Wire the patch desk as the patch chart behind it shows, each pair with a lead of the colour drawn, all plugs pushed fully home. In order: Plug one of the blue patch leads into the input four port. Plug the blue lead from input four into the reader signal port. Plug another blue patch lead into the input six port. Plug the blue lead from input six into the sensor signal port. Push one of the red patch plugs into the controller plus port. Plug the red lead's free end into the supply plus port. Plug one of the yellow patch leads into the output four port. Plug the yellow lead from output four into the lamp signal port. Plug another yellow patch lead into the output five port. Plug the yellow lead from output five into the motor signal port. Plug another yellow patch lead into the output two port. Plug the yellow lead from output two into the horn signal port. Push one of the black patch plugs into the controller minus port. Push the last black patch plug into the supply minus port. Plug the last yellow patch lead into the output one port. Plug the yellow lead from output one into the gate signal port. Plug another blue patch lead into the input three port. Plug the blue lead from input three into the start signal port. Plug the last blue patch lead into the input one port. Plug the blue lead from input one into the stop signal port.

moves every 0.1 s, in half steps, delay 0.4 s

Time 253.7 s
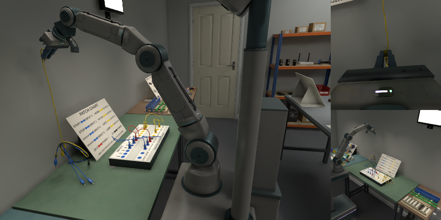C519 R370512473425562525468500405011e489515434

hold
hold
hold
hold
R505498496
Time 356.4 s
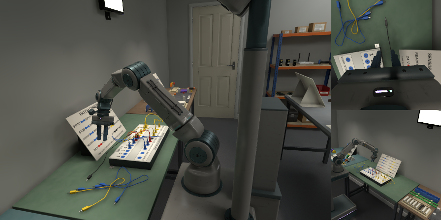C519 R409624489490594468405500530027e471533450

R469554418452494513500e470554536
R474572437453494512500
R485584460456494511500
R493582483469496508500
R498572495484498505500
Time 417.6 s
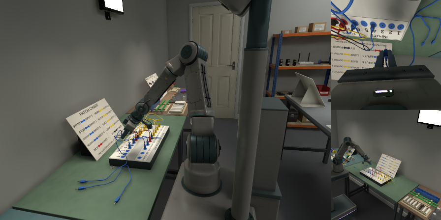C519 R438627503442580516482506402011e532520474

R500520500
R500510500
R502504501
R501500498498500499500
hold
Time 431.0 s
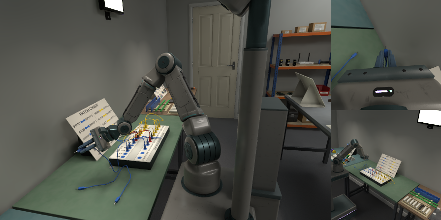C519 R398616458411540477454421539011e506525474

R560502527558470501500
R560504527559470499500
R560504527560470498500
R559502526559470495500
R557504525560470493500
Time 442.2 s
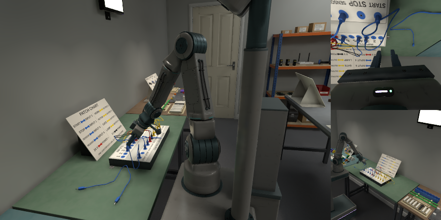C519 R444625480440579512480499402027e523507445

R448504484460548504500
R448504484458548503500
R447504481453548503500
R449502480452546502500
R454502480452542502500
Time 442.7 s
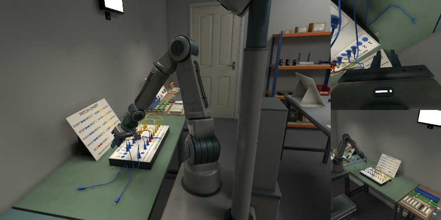C519 R429626476444582511437467429027e517511455

R454504476451542503500
R455506474451542503500
R457506470448540504500
R460504468448538504500
R466504466448538504500
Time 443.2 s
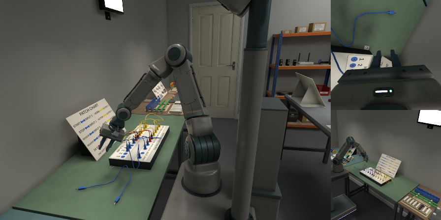C519 R415627470445584497418446482027e513520470

R467506460448538504500
R469506456450538505500
R472508454450540505500
R476510451450540505500
R479514450451540503500
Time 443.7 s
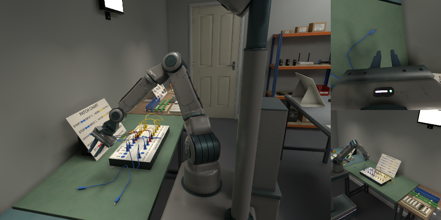C519 R405628461438576480424449539027e509529481

R480526451452542504500
R481538454453546503500
R484558462459548501500
R489574474468546497500e436560514
R494578486480532494500e443558510
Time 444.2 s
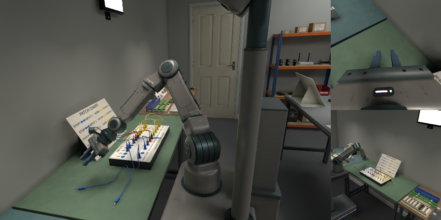C519 R398632448426562474450475583027e503539488

R498572495489516494500e458554512
R502554501e474544511
R502534501498502499500e486530509
R501516498e493516505
Re497504501
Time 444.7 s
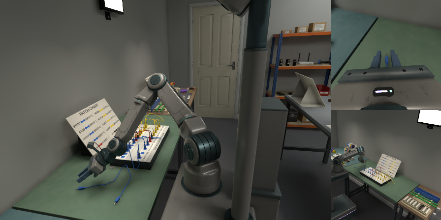C519 R395650442421559484480500598027e489555492

hold
hold
hold
hold
R499502502502502501500
R501506503502504501500
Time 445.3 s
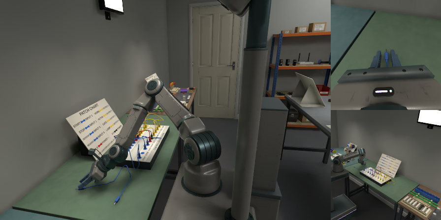C519 R395655442421559484481501598027e487559494

R502510501501504498500
R500512500
R498512499
R500512500
R500512500
R500510500
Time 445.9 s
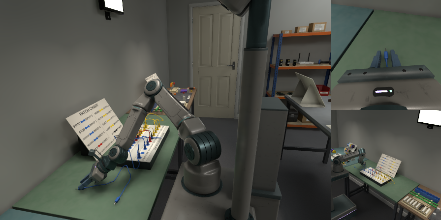C519 R395657442421559487483500599027e486559493

R500510500
R500512500
R500500500
hold
hold
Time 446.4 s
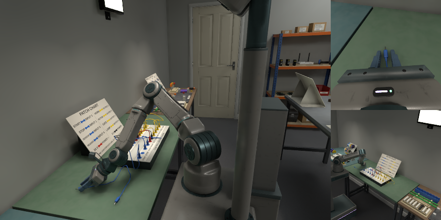C519 R395659442421559487483500599027e485562494

hold
hold
hold
R500500500500500500473
hold
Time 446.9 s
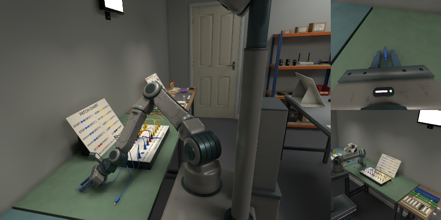C519 R395659442421559487483500599027e485562494

hold
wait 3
R500480500
R500458500501496498500
R500434500503482490500
R500420500506464480500
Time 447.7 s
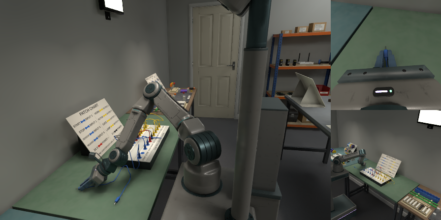C519 R395659442421559486483500599011e485562494

R502422501509450473500
R504434505513442471500
R508442511516440470500
R514446516520440470500e490462454
R520452522526438473500
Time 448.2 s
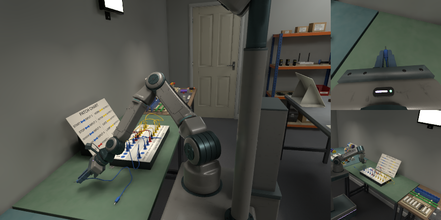C519 R395645442430567475466499594011e492541485

R524458528528440476500
R527466535528440481500
R531474536531442485500
R533482540534440486500e490494481
R537488542535440489500
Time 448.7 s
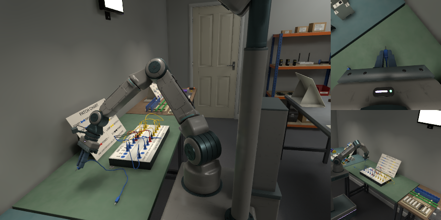C519 R399630446469587461421499561011e490531473

R536494544535440494500
R536496544535442498500
R537496542535442502500
R537496542533440506500e533470481
R536494544533440511500e543468482
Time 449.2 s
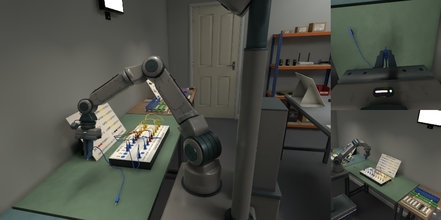C519 R408624456498598481401500511011e489528468

R536496544531442514500e550464479
R537494542530442516500e559462474
R537494542528442519500
R537496542526442523500
R537498542523444526500
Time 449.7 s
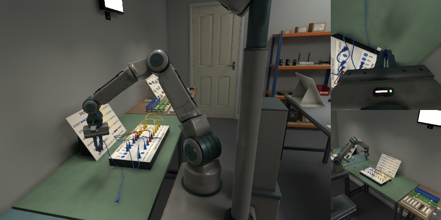C519 R418623468494599511410499456011e499520462

R538504545519442528500
R540510548515442531500
R540526548511450526500
R538542543508464520500
R523554526503480511500
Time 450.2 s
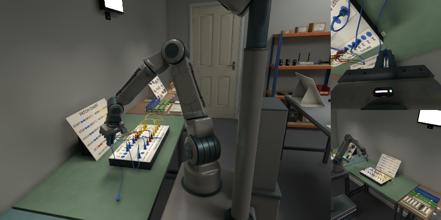C519 R427622479464590523446500416011e516512455

R509554509
R503546504
R502538505
R501528503
R500518500
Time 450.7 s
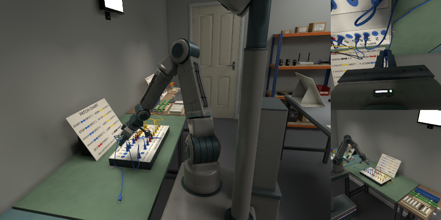C519 R436632489442580513478500402011e514514460

R500508500
R500502500
hold
hold
hold
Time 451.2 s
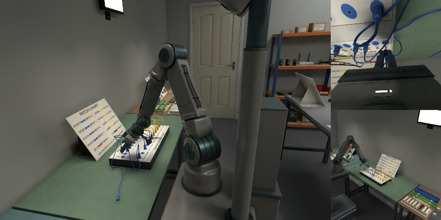C519 R436640490442581514477500403011e507516461

hold
R500500500
R502504501
R503508499
R503512499
R500512500
R500512500
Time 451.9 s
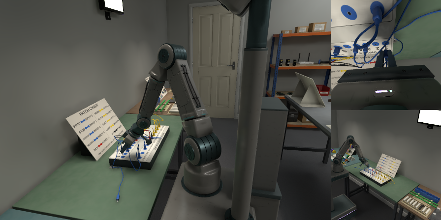C519 R436640490442581514477500403011e507516461

R500512500
R500512500
R502512501500500500500
R502514501
R502514501
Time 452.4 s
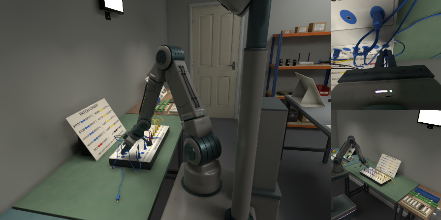C519 R437643490442580513478500403011e504518462

R500516500
R500520500
R500520500
R502522501
R499502502500500500500
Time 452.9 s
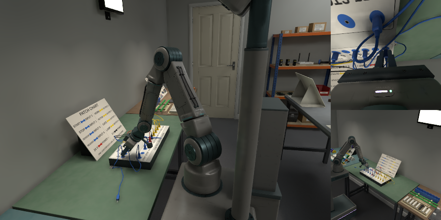C519 R437645490441580514478500403011e502519463

R499502502499500497500
hold
hold
hold
hold
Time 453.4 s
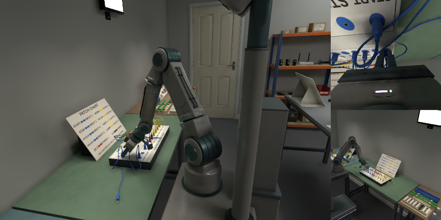C519 R437646490441579514478500403011e502519463

R500500500
hold
hold
hold
R500500500500500500514
R500500500500500500510
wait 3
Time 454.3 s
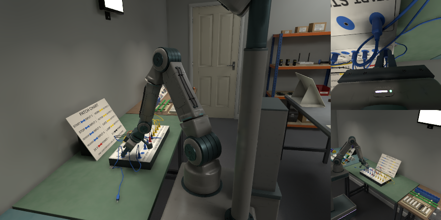C519 R437646490441580514478500403011e502519463

R502496501
R504490500499500497500
R507480499
R510470498
R513458498
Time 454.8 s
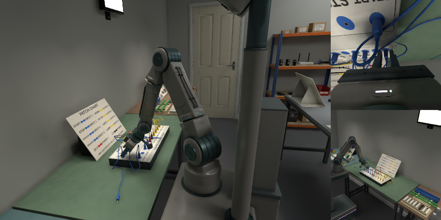C519 R437646490441580514478500403021e502519463

R515452497500500500506
R512448495
R505448496498500499500
R500460491497502496500
R500476487498506495500e524492485
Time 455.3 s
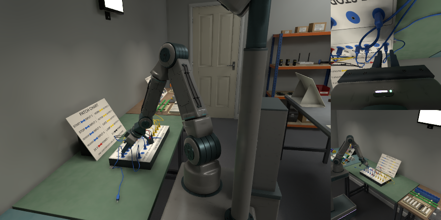C519 R440637489442580514478500403022e512514458

R498488478497508492500e484486458
R498492474496508491500
R500490475496508491500
R502488479497508489500
R502488479497508489500
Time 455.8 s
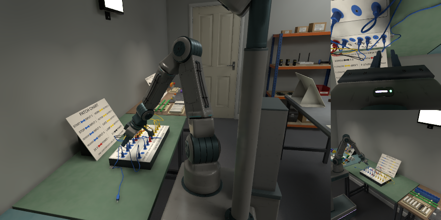C519 R440628486446583515474500403027e520510453

R501494476495510488500
R501500476494512486500
R501500476494512486500
R501500476494512486500
R502500479494514486500
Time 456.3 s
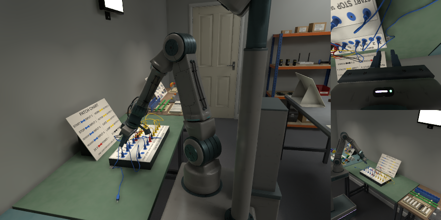C519 R440625480455588515467499406027e513507437

R501502476495514484500e475502466
R501504473493514483500e468506458
R499504463488518480500e461508454
R503504456483522476500e456512454
R503504452484526471500e442520442
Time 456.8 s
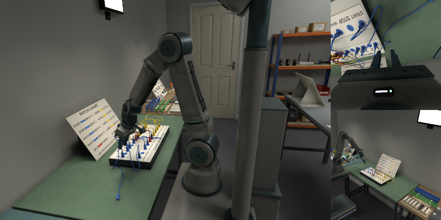C519 R441625473469594515456500410027e508507429

R504508441477532466500e418536419
R502510427469538461500e394560397
R500510419463540463500e386580395
R501510417460540465500e386598406
R503514418455542470500e390610426
